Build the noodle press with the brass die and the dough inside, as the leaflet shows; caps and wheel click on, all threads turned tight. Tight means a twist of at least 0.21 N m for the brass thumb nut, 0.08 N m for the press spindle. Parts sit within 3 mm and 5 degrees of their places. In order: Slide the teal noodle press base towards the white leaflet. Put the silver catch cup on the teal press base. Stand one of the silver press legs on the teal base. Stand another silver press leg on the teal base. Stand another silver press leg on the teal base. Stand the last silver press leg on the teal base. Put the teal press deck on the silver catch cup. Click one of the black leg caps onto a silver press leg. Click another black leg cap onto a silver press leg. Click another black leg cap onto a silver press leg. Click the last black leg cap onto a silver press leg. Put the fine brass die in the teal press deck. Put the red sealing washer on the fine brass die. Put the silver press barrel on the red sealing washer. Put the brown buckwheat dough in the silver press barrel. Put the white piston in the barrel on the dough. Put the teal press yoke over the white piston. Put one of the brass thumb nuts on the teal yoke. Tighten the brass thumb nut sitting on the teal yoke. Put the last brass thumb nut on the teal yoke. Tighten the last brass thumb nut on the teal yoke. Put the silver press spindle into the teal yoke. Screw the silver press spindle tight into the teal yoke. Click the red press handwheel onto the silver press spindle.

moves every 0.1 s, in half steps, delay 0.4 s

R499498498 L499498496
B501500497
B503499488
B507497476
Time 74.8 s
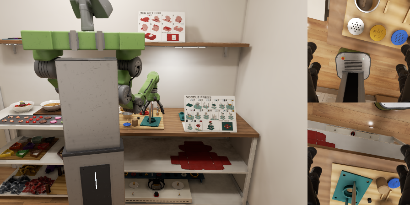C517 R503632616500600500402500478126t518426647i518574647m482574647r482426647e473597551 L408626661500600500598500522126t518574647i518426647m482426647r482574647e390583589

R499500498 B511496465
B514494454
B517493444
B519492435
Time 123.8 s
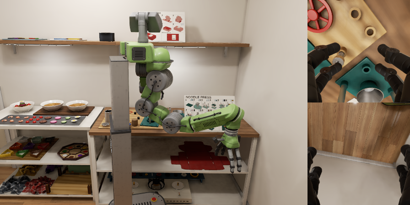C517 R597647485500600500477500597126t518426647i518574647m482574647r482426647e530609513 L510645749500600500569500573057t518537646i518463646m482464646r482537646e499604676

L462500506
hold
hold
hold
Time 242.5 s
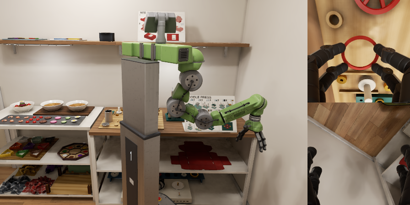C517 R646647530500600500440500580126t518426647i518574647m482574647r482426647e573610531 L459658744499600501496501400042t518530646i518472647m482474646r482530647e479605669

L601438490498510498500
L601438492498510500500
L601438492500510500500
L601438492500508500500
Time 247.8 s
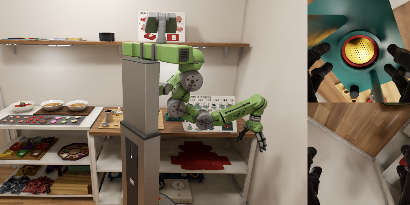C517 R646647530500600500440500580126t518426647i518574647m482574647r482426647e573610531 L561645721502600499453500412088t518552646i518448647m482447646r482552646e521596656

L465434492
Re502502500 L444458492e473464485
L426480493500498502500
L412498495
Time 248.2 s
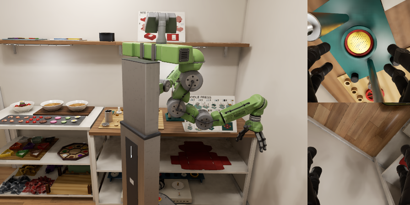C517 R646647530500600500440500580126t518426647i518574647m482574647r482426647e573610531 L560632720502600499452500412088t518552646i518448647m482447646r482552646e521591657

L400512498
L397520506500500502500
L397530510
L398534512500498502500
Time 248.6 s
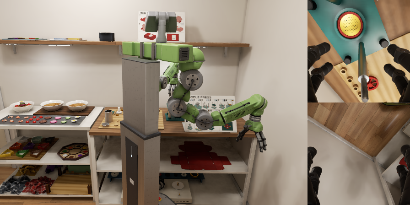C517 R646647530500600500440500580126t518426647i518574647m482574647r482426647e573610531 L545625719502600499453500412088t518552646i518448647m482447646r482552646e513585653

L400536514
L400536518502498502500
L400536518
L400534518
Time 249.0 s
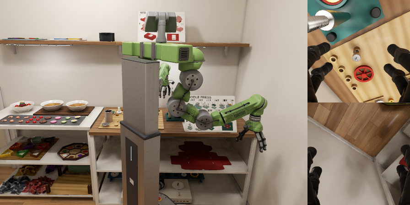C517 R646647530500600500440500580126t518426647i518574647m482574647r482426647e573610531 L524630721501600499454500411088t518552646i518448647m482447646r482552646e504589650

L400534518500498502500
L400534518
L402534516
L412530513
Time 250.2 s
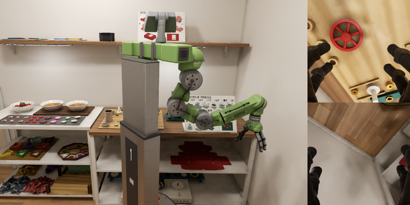C517 R646647530500600500440500580126t518426647i518574647m482574647r482426647e573610531 L477648730500600500456500410088t518552646i518448647m482447646r482552646e487597654

B471484478
B461479471
B460479470
B469484477
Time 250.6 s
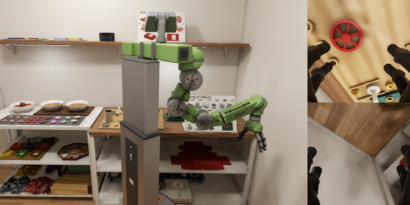C517 R645647528500600499441500581126t518426647i518574647m482574647r482426647e572610528 L478649729500600499455499411088t518552646i518448647m482447646r482552646e487597652

B484491488
hold
hold
hold
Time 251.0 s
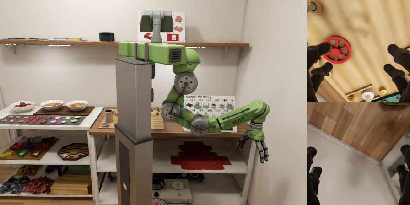C517 R633647498500600501448499586126t518426647i518574647m482574647r482426647e561610507 L483646712500600501448501415088t518552646i518448647m482447646r482552646e487597637

hold
hold
hold
hold
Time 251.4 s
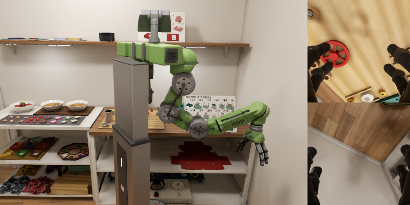C517 R634647500500600499448500586126t518426647i518574647m482574647r482426647e561610506 L485649715499600499447499415088t518552646i518448647m482447646r482552646e487597637

hold
hold
hold
L492482496
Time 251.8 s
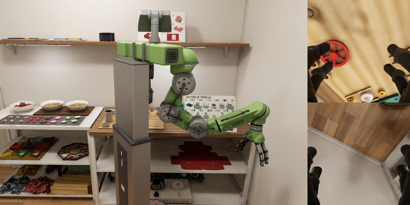C517 R633647498500600500449500586126t518426647i518574647m482574647r482426647e561610506 L484647712500600500448500415088t518552646i518448647m482447646r482552646e487597637

L482464490
L466468484
L448484480
L426498474
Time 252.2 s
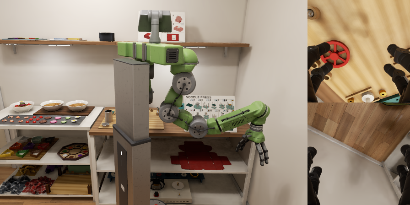C517 R633647499500600500448500586126t518426647i518574647m482574647r482426647e561610506 L484647713500600500447500415088t518552646i518448647m482447646r482552646e487596637

L408506468500498500500
L398510464
L394508464
L394508464e466496486
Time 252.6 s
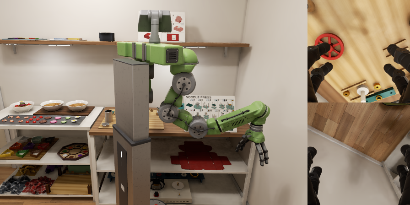C517 R633647498500600500448500586126t518426647i518574647m482574647r482426647e561610506 L474643709500600500447500415088t518552646i518448647m482447646r482552646e484595634

L396508464e466494488
L396508464498498502500e464496492
L398510464e462498494
L396508464e462496496
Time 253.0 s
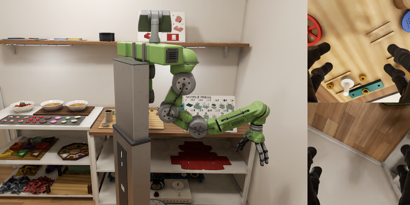C517 R633647499500600500448500586126t518426647i518574647m482574647r482426647e561610506 L455645703500600501448501415088t518552646i518448647m482447646r482552646e478596631

L396508464e458496496
L396508464500498500500e456496500
L402508464e456494500
L418510470e462494500
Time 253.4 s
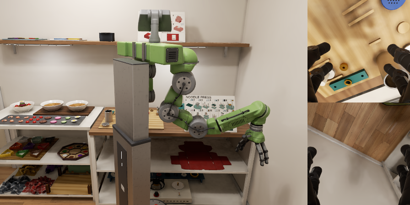C517 R633647499500600500448500586126t518426647i518574647m482574647r482426647e561610506 L431647695500600500449500414088t518552646i518448647m482447646r482552646e468594629

L442510478
L468506488
hold
hold
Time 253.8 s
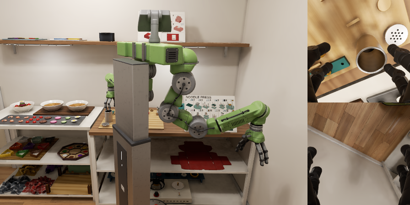C517 R633647499500600500448500586126t518426647i518574647m482574647r482426647e561610506 L411649688501600500450500414088t518552646i518448647m482447646r482552646e459593629

hold
hold
hold
L500500498
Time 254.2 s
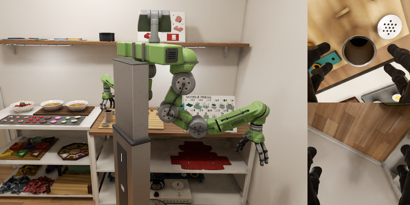C517 R633647499500600500448500586126t518426647i518574647m482574647r482426647e561610506 L406650687501600499450500414088t518552646i518448647m482447646r482552646e457593630

hold
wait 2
L502516496t500494500i500506500m500506500r500494500
L502536494502500500500t500489500i500511500m500512500r500488500
L500546494t500489500i500512500m500513500r500487500
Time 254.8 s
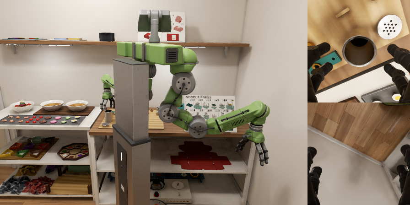C517 R633647499500600500448500586126t518426647i518574647m482574647r482426647e561610506 L407650687500600500450500414088t518552646i518448647m482447646r482552646e457593629

L498538498t500492500i500512500m500512500r500488500
L500522498i500512500m500512500r500488500
L500508498t500497500i500512500m500512500r500488500
L500500498t500493500i500505500m500505500r500495500
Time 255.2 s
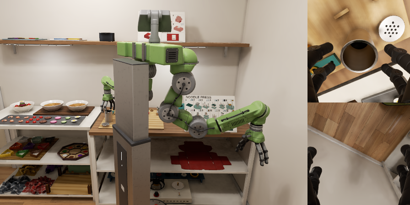C517 R633647499500600500448500586126t518426647i518574647m482574647r482426647e561610506 L407656686500600500450500414070t518543646i518456647m482457646r482543646e458597629

Lt500496501i500501500m500501500r500499500
L500498498t500494500i500511498m500511498r500489498
L500494498t500486497i500526493m500526493r500473493
L502476498t500475492i500540485m500540485r500460485
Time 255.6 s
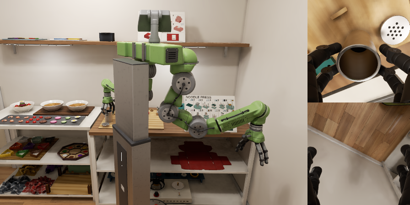C517 R633647499500600500448500586126t518426647i518574647m482574647r482426647e561610506 L407660686500600500450500414056t518539646i518466647m482466647r482534647e458598628

L508456500t500474491i500540483m500540483r500458482
L524448506m500538484
L548450510500498502500i500538484
L574456520r500458483
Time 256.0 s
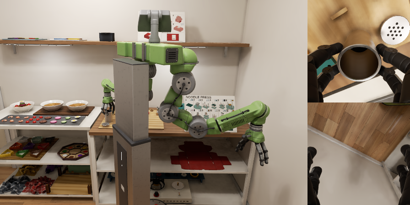C517 R633647499500600500448500586126t518426647i518574647m482574647r482426647e561610506 L407659686501600500450500414048t519533646i518469647m482469646r482534647e458598628

L594460528500498500500t499476492e542490500
Re500500500 L602462534500498498500e542488504
Re500502500 L602462538500498498500e538486508
L600462540
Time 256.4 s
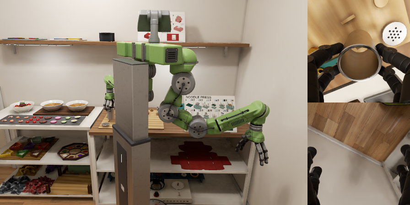C517 R633647499500600500448500586126t518426647i518574647m482574647r482426647e561610506 L414650688499600500450500413047t519532646i518469646m482469646r482533646e461596628

L600462542500498500500
L598460542
L598460542500498498500
L598460542
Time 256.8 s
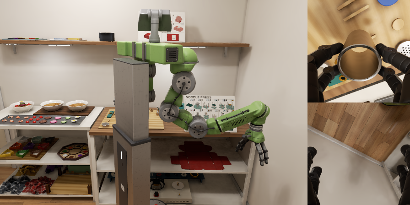C517 R633647499500600500448500586126t518426647i518574647m482574647r482426647e561611506 L437643697500600500451500413047t519533646i518469646m482469646r482533646e471594629

L598460544502498498500
L598460544
L598462542500498498500
L596460542500498500500
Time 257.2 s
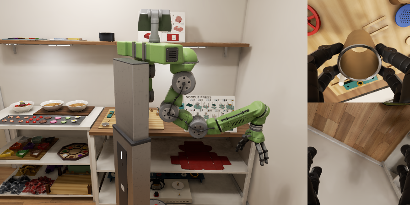C517 R633647499500600500448500586126t518426647i518574647m482574647r482426647e561611506 L458636707500600499453499412047t519532646i518469646m482469646r482533646e478591634

L596460542502498500500
L596462542502498498500
L598460540502498498500
L598460538
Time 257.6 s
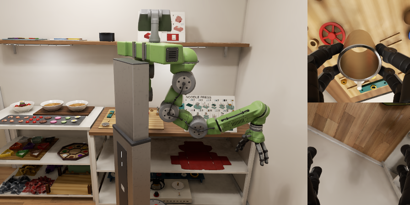C517 R633647499500600500448500586126t518426647i518574647m482574647r482426647e561611506 L479629717499600499454499411047t519532646i518469646m482469646r482533646e485586643

L598460538502498500500
L598460536
L600460534502498498500
L602460530502496498500
